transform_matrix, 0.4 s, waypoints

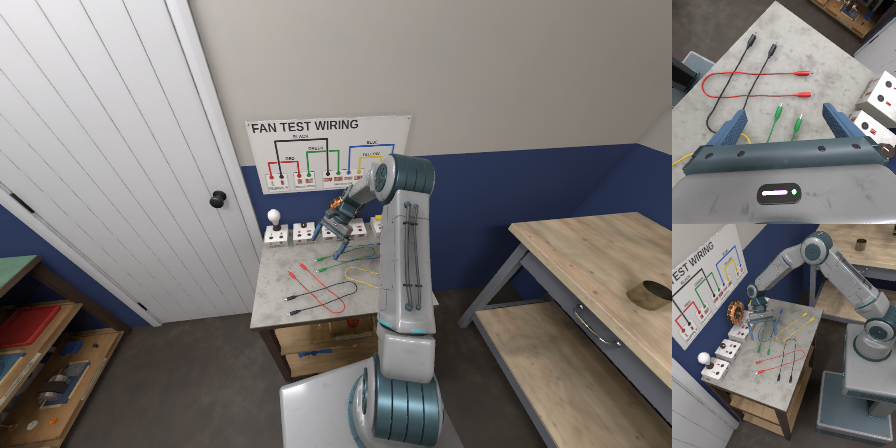R 573 12 130, -20 55 -81, 84 52 15, 110. Base. Head -16 42. Camera 4 128 770, 72 -20 -67, -27 -96 0
matrix: -0.504 0.841 -0.198 0.573 0.650 0.520 0.554 0.012 0.569 0.150 -0.809 0.130; gripper: 0.110
base: 0.000 0.000 0.000
head: -0.273 0.733

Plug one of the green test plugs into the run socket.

matrix: -0.056 0.996 -0.065 0.617 0.696 0.086 0.713 -0.005 0.716 -0.005 -0.698 0.075
head: -0.274 0.730
